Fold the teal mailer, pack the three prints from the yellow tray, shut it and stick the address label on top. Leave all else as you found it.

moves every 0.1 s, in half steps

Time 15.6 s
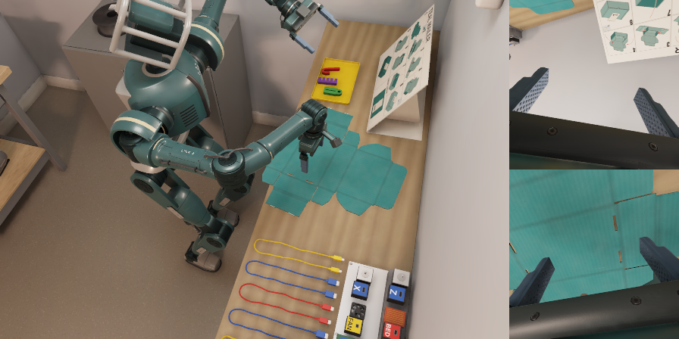C554 R514779456500600500452500412110e456723408 L529717526571540441570469564110e448706619

L490436452483532440500e503548514
L485442463485528441500e506556512
L482450470485524444500e510560510
L476458471488524448500e517562504
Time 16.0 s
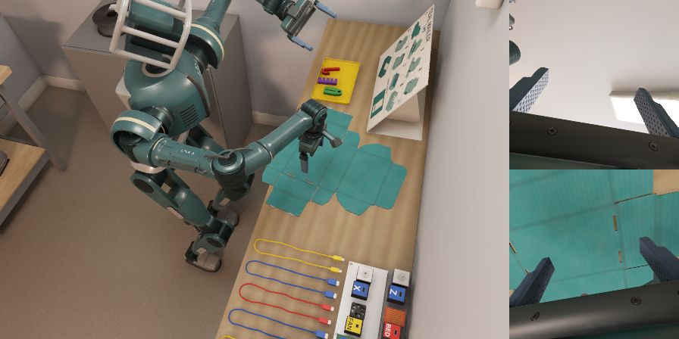C554 R514779456500600500452500412110e456723408 L525705518565501424564446555110e449717621

L467466467491526450500e522562500
L454474458492528451500e523556494
L439480451494530449500e530554492
Re499498502 L425490446496534449500e532552486
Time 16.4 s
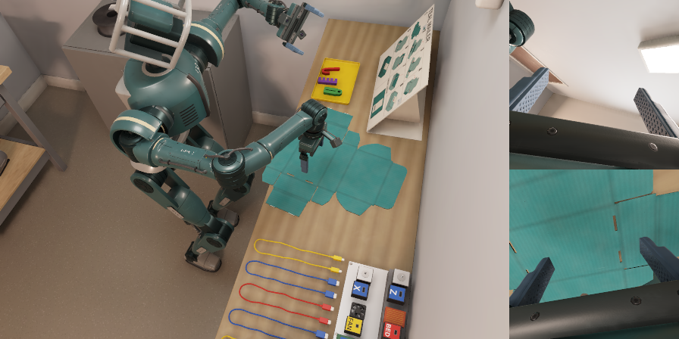C554 R514779456500600500452500412110e456722408 L513699508542476413551426545110e454730620

L413502443502538448500e534548482
L400508441503540446500e539542476
L390524438508542447500e541538472
L384538442511544445500e543534469
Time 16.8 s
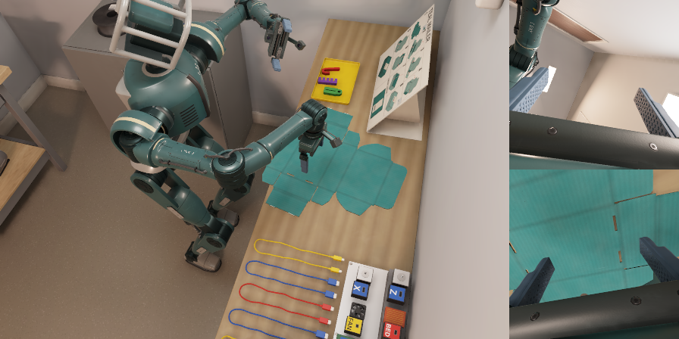C554 R514779456500600500452500412110e456723408 L490702495501470405527408529110e463740615

L382552445514546444500
L382566453517546444500
L382578460520544443500
L391592468521544442500e547514457
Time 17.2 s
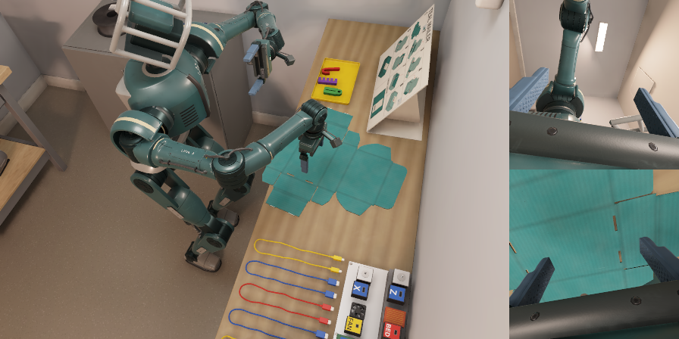C554 R514779456500600500452500412110e456723408 L467715486463487408497401515110e473744607

L403602479524544441500e548512448
L419610488527540441500
L433614495529538437500
L452616503527536436500
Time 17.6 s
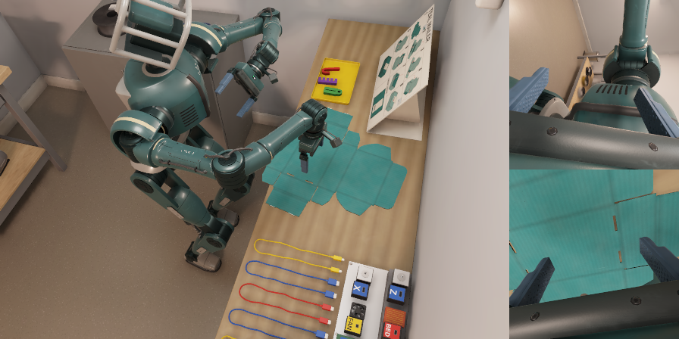C554 R514779456500600500452500412110e456723408 L446742483438533428450414504110e484745596

L473614508527532436500
L491608513529528437500
L509600516527526436500
L525590517526522438500e530468450
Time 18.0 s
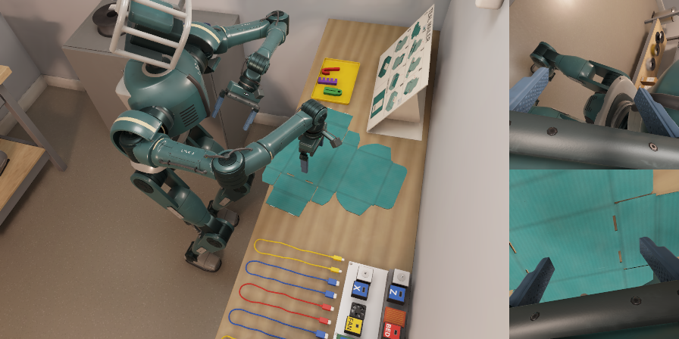C554 R514779456500600500452500412110e456723408 L446766486451573452416446504110e492742585

L536578518523520438500e526464452
L547566516522518440500e522464454
L556552514519514440500e517466454
R500502500 L561540510518512442500e518466459
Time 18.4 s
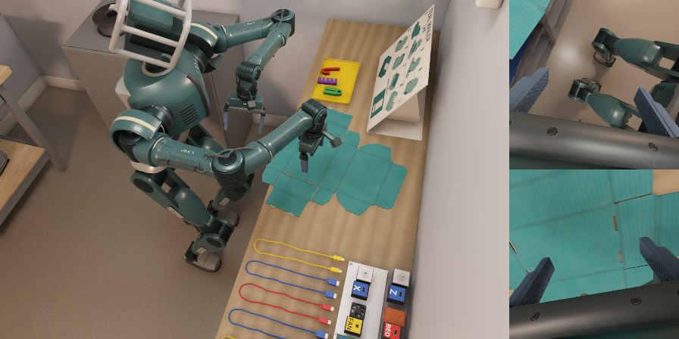C554 R514779456500600500452500412110e456722408 L457780489486594469401488510110e497734575

L562526509516510445500e515468457
L563514507512508447500e509466462
L560506505510508451500e507468466
L557498503509506455500e506470467
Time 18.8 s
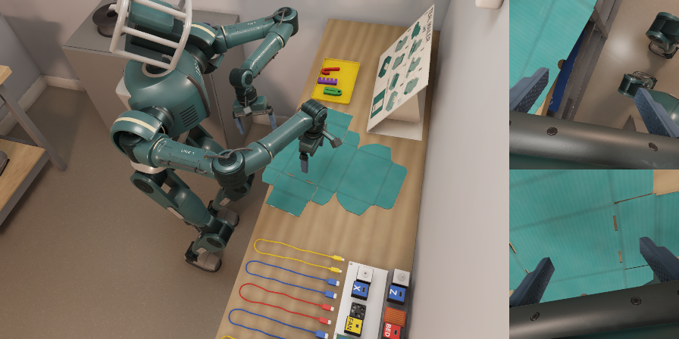C554 R514779456500600500452500412110e456723408 L469783490518596477404522516110e499727567

L553492500508506457500e504468469
L547488499507504461500
L540484498504504466500
L534484499503504471500
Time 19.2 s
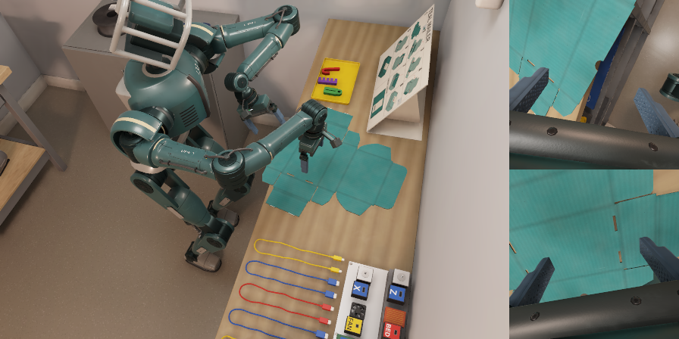C554 R514779456500600500452500412110e456723408 L481780490547586480416550522110e500721561

L530484499503502475500e500480483
L524486497502502480500e498480482
L518488498500502483500
L513490499499502487500
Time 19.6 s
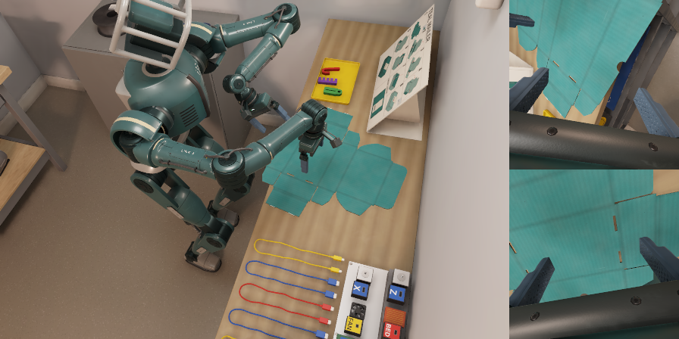C554 R514779456500600500452500412110e456723408 L486777490559578480425562523110e500718558

L508494498500500493500
L504498498501500496500
hold
L499500502
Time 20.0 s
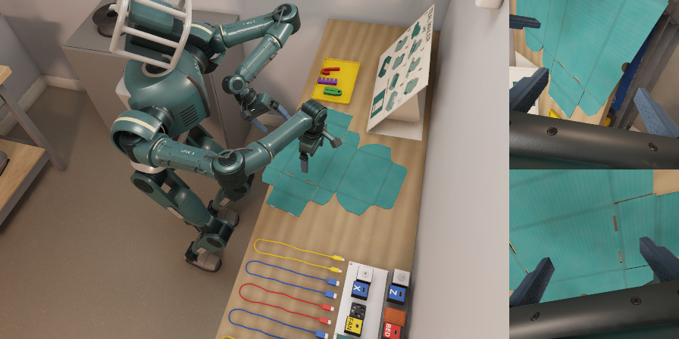C554 R514779456500600500452500412110e456723408 L486776489561577480427564524110e500717557

hold
hold
R500520500500500500462 L500512500500500500460
R498544499 L500528500500500500460
R496564499 L500542500500500500460
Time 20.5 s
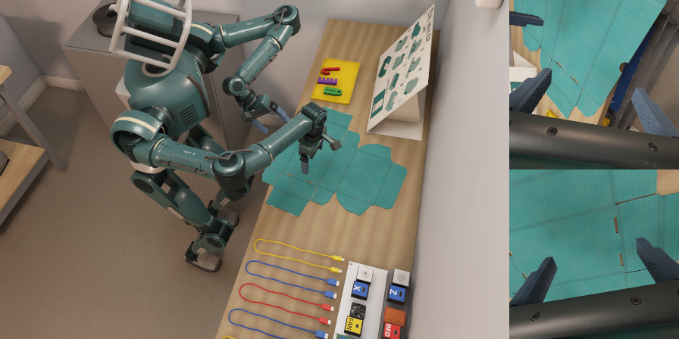C554 R514784456500600500452500412098e456725408 L486779490561577480427564524099e500719557

R497572501 L500546500500500500460
R498564499499500497500 L499542502500500500460
R498548499 L499532502500500500465
R498536499 L500516500
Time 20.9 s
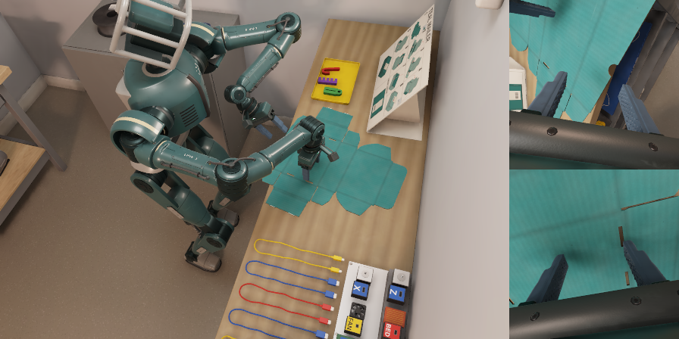C554 R514798456501600500452500412072e456732407 L486788490561577480427564523063e501725555

R500528500 L500506500
R500514500
hold
hold
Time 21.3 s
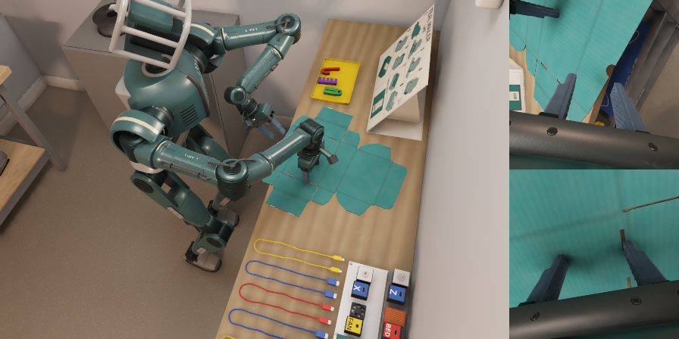C554 R514800456501600499452500412072e457733408 L486789490561577480427564524046e501726555

hold
R500512500
R500514500
R495514494502496501500
R489514488502490501500
R483516479500486500500
R479516471500482500500
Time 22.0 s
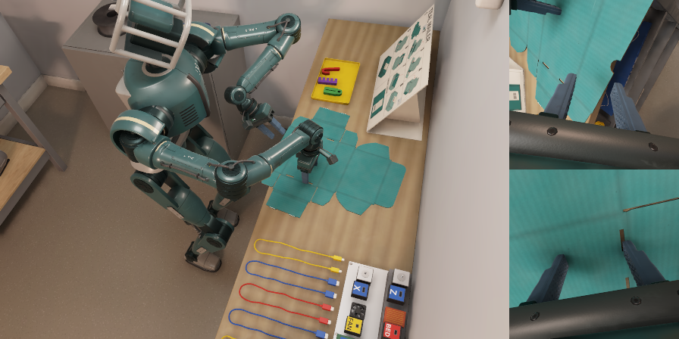C554 R512800454501600499458500409071e456733405 L486789490561577480427564523046e501726555

R477516467502480501500
R476516469502482501500
R479516474500484500500
R483516479500488500500
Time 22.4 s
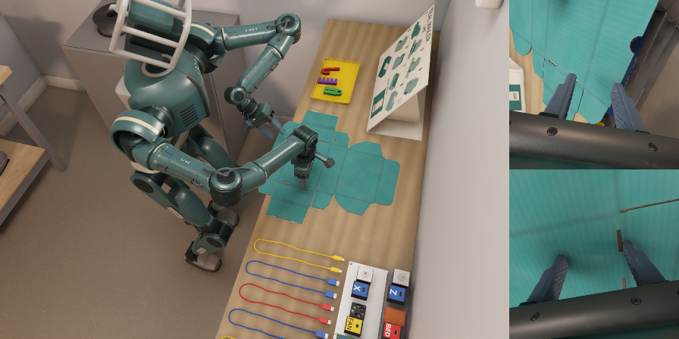C554 R508800449501600499471500404071e452732400 L486789490561577480427564523046e501726555

R489516485502494501500
hold
hold
hold
